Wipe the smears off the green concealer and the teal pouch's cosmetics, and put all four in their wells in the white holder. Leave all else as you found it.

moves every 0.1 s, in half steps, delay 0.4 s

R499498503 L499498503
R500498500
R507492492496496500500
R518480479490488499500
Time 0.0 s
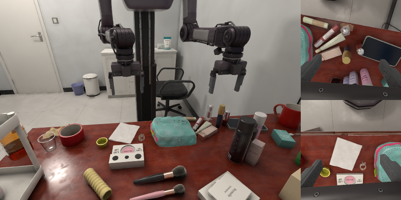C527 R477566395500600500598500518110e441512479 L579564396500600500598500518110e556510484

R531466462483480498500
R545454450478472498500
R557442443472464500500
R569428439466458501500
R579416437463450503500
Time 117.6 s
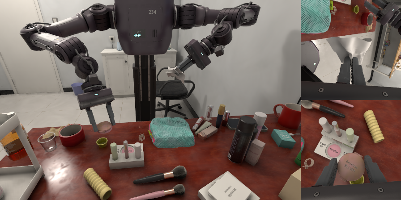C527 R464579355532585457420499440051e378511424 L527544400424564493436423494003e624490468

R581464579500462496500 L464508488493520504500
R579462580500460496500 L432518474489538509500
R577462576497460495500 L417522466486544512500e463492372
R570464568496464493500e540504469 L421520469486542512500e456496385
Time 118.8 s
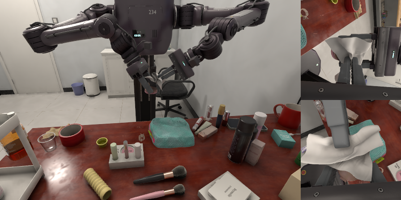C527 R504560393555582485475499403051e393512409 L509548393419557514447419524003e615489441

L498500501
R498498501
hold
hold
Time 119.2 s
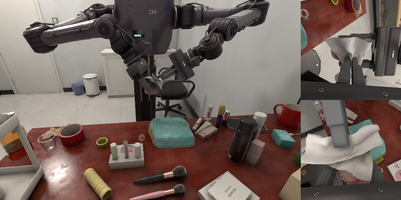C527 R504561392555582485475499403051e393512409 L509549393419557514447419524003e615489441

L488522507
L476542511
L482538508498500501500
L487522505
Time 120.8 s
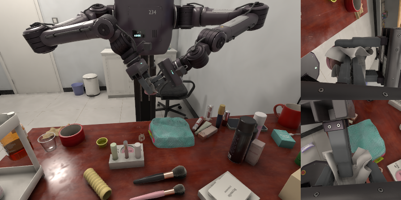C527 R503561392555582485475499403051e392512409 L500557394419557514447419524003e611493434

L508500498
L458500512
L489500501
L542500488
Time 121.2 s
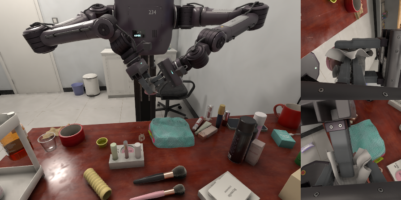C527 R504561392555582485475499403051e392512409 L500557394419557514447419524003e611492434

L510500497
L457500510
L488500502
L539500487e511488515
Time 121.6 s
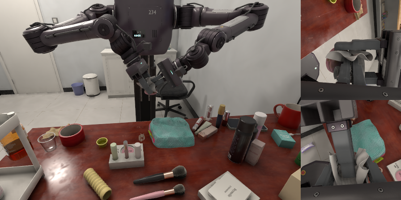C527 R504561392555582485475499403051e392512409 L500557393419557514447419524003e610493433

L510500497
L459500509
L489500501
L540500489502500499500
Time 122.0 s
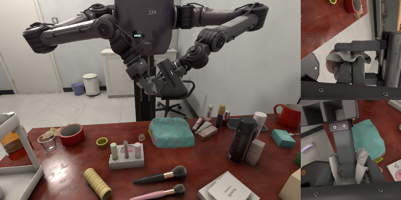C527 R503561392555582485475499403051e392512409 L500557393419557514447419524003e610493433

L512502505513500495500
L463502523522500494500
L491502512516500496500
L541502491
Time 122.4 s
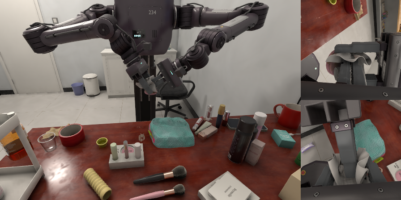C527 R503561392555582485475499403051e392512409 L499557392419557514447419524003e610493432

L509500495
L459500509e480500472
L490500499
L541500486503500498500
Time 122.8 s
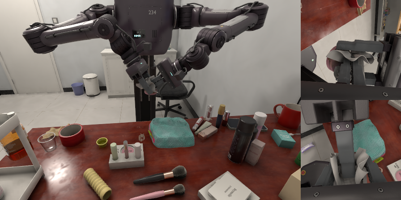C527 R504561392555582485475499403051e392512409 L498557394420557521445418515003e609493430

L512500505514500497500
L464498525522500494500
L491498512515500494500
L541500491
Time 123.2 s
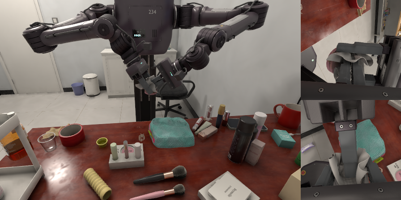C527 R504561392555582485475499403051e392512409 L500557392421557521445418515003e608492430

L511500499
L460500511
L489500501500500500500
L539500487
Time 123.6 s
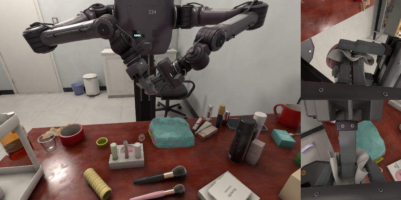C527 R504561392555582485475500403051e392512409 L500557394423557527442419506003e606492428

L510500497
L460500511e481504479
L488500502e493496488
L539500487
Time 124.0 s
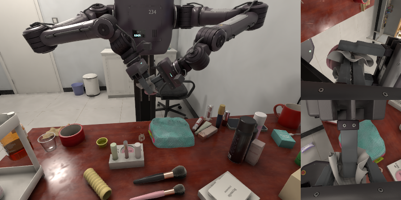C527 R504561392555582485475499403051e392512409 L500557393423557527442419505003e606492427

L510500497
R502498503500500500500 L460500511
L489500501
L539500487
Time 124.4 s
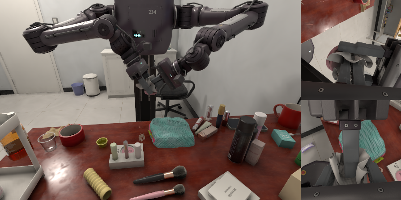C527 R503561392555582485475500403051e392512409 L500557393423557527442419505003e606492427

L510500497
L459500509
L489500501
L539500487
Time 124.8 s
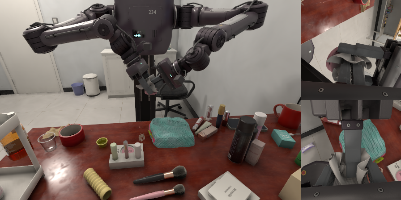C527 R504561392556582485475500403051e392512409 L500557392423557527442419505003e605492427

L510500497
L458500512e482504476
L488500502e491494489
L549496486497500499500
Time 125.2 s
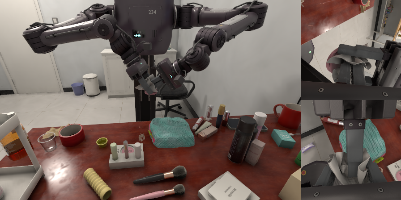C527 R504561392556582485475500403051e392512409 L500557391423557527442419505003e605492426

L570474490488500502500
L563452502478500506500
L566450500482500505500
L571460488
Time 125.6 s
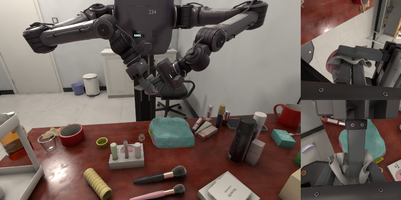C527 R504561392556582485475500403051e392512409 L499557391423557527442419506003e605492426

L546480488
L513494495
hold
hold
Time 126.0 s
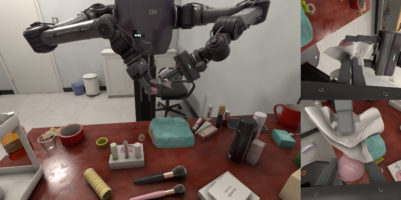C527 R504561392555582485475500403051e392512409 L515548389420557520445418515003e613487438

hold
hold
R498498501 L498498505
hold
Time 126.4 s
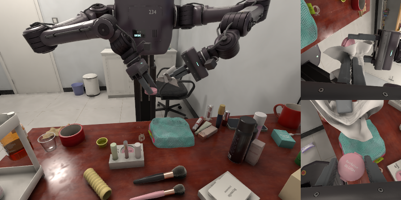C527 R504561392555582485475500403051e392512409 L519547388421557521445418515003e615486440

hold
L499498503
hold
hold
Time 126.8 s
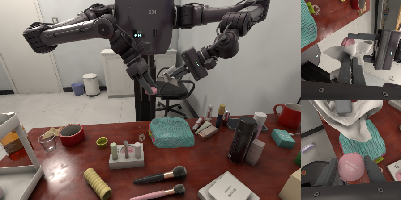C527 R504561392555582485475500403051e392512409 L519546388421557521445418515003e615486440

R478524464503526505500 L514494524501480493500
R457550428505550509500 L529488548499462487500
R452556419504558507500 L538486559498456488500
R451554417501560506500 L536486556500458491500
R449556416499562503500 L520492532500474496500
R449556414496562500500
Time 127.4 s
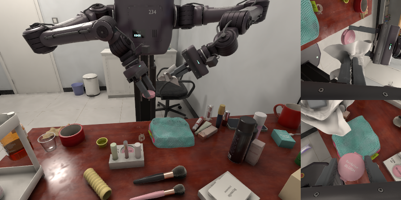C527 R500565386551584480462501408051e392512409 L521546391421560513441420509003e617486445

R448558412494560497500 L496500497
R452556419493554495500
R468558438493538495500 L497498504500500500500
R485556458494522497500
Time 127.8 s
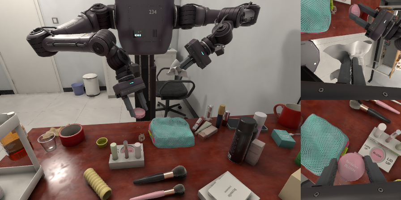C527 R490577368534585461425500434051e392516411 L528543401424564492436423494003e624489469

R493534479
R497510495
hold
hold
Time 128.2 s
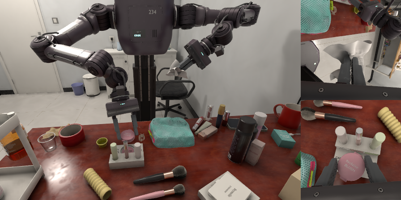C527 R481591351520583448407500464051e394521412 L527544400424564493436424494003e624489468

R501498502
hold
R501508502
R501524502
R501532502
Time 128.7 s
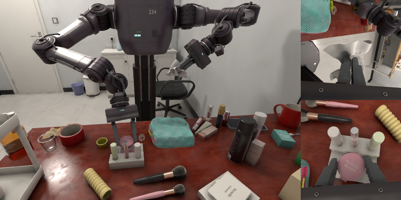C527 R480594349520582446406500466051e394523413 L527544400424564493436423494003e624489469

R500526500
R498520501499502498500
R497514502
R497510504
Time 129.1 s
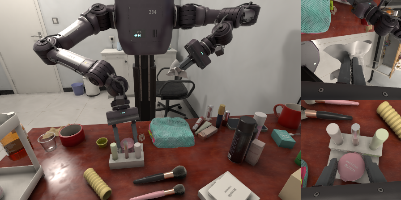C527 R481597349520582446406500466051e395524413 L527544400424564493436423494003e624489469

hold
hold
hold
R497500502
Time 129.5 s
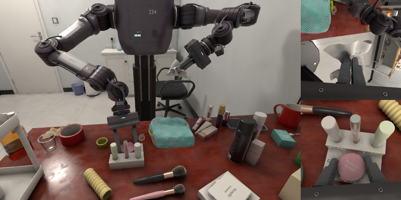C527 R481601349520582446406501467051e395525413 L527544400424564493436423494003e624489469

R497498502
R497500502
R498502501
hold
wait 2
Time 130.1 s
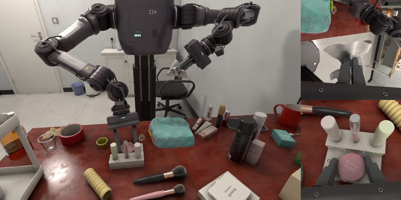C527 R481602349520582446406501466051e395525414 L527544400424564493436423494003e624489468

hold
hold
R500496504
hold
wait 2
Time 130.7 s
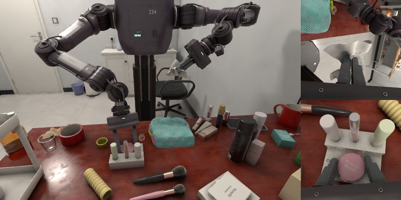C527 R481602349520582446406500466051e395525414 L527544400424564493436423494003e624489469

R497500504
R497502504
hold
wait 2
R499500503500500500513 L465528487496506484500
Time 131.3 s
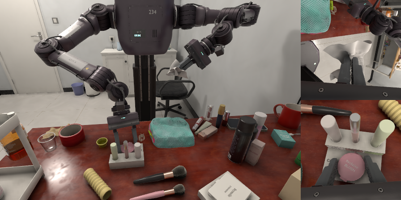C527 R481602349520582446406500467051e395525414 L527544400424564493436423494003e624489469

L432556474490514469500e470472368
L418566468488518463500e452470346
R497492502 L420566467488516463500
R493460508e493482495 L421564469491516464500
R492424518501500497496 L423562470493514463500
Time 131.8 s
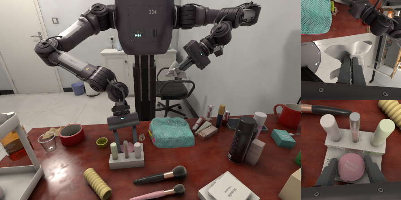C527 R481602349519582445406500467051e395526414 L525546399427568493432426496003e623489463

R476418527506500490500 L423562470496512463500
R454426533511500482500 L424562471498512464500
R436436541513502474500 L424562471500510463500
R426442544517502470500 L425562469500506463500
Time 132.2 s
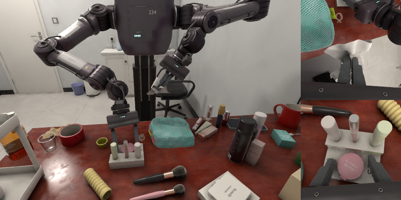C527 R480599350520582446406500467064e394524413 L507561392447585496416448512003e608483430

R422444546519502469500 L426560470501504465500
R425442547518502467500 L432558474501504469500
R425442547518500467500 L447554479501504477500
R425442547519500469500 L465554487500502484500
